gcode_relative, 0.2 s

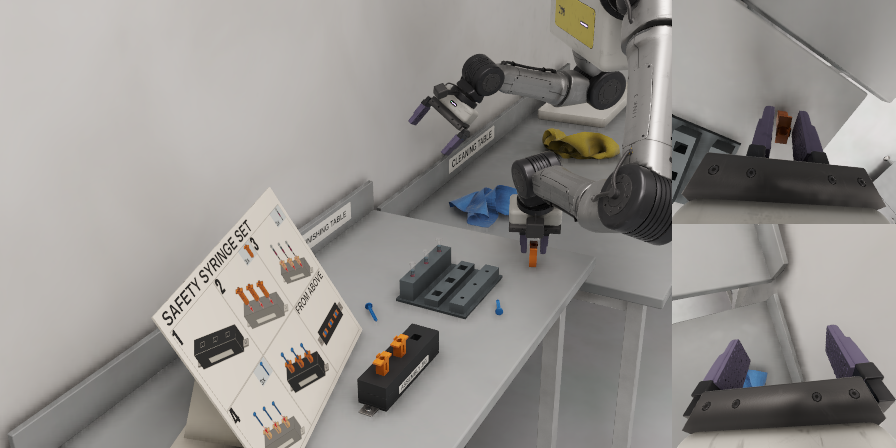R 314 -238 151, 67 0 -74, 58 -62 52, 94. L 187 128 48, -10 -29 -95, -95 30 0, 25. Base. Camera 682 1614 837, -7 -90 -43, -99 10 -5

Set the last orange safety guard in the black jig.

T2 G91 G1 X-0.4 Y-0.3 Z-3.1
